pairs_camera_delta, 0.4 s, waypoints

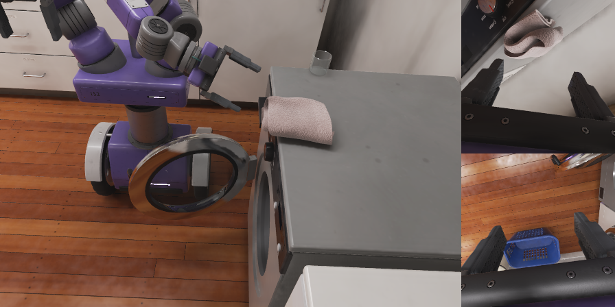R -419 -256 683, -5 68 73, 100 5 2, 94. L 33 -150 743, 88 43 20, 45 -89 -6, 90. Camera 1383, 5 -68 -73

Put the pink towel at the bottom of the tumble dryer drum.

R: position x=+0 y=+0 z=+0 | L: position x=-14 y=+24 z=+22 rotation rx=+20.1 ry=+15.6 rz=-2.3 grip=+4
